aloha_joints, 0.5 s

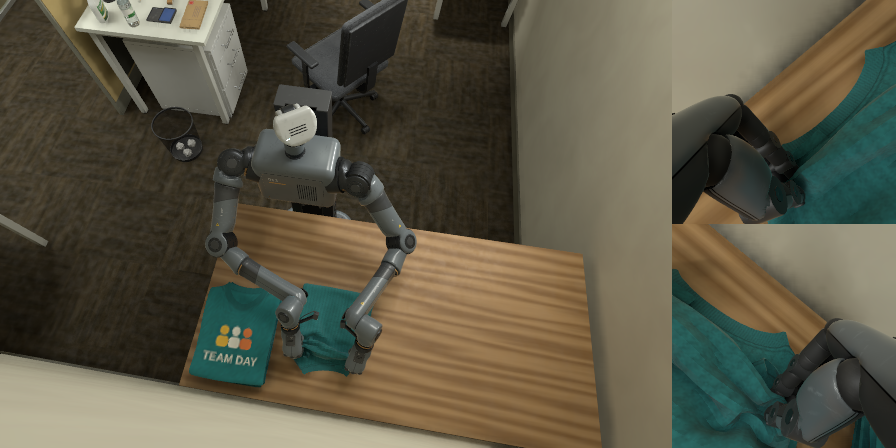R joints 57 16 -67 78 28 -70 71, 621 97 32, -7 6 -100, 99 10 -6, 0, tips 18 33 123, 24 50 125, 6 50 125, -13 49 121. L joints 23 45 -23 94 42 -64 22, 638 290 31, -6 -7 -100, -99 13 5, 4, tips 17 -29 124, 24 -49 125, 6 -49 125, -13 -49 121. Torso joints 582. Base. Camera 786 263 1557, -41 -7 -91, -16 99 0
[0.406, 0.784, -0.405, 1.644, 0.738, -1.115, 0.384, 0.04, 0.017, -0.029, 0.124, 0.024, -0.049, 0.125, 0.006, -0.049, 0.125, -0.013, -0.049, 0.121, 0.996, 0.276, -1.164, 1.367, 0.496, -1.227, 1.233, 0.00, 0.018, 0.033, 0.123, 0.024, 0.050, 0.125, 0.006, 0.050, 0.125, -0.013, 0.049, 0.121, 0.582, 0.000, 0.000, 0.000]

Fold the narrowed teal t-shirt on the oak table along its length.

[0.405, 0.783, -0.406, 1.644, 0.738, -1.115, 0.384, 0.62, 0.017, -0.009, 0.124, 0.027, -0.083, 0.124, 0.006, -0.083, 0.125, -0.016, -0.084, 0.121, 0.995, 0.276, -1.165, 1.367, 0.496, -1.225, 1.233, 0.69, 0.016, 0.001, 0.122, 0.027, 0.085, 0.125, 0.006, 0.084, 0.124, -0.016, 0.083, 0.121, 0.582, 0.000, 0.000, 0.000]
